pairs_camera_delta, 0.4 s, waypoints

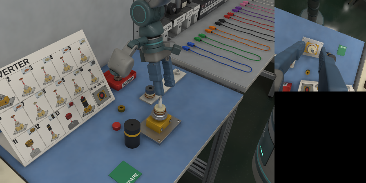R 73 -2 887, 18 91 37, -62 39 -67, 46. Base. Camera 748, 1 -77 -64

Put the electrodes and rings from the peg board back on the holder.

position x=-20 y=-38 z=+46 rotation rx=+7.7 ry=+4.3 rz=+10.1 grip=+10 | base forward=+0 left=+0 turn_left=+0.0
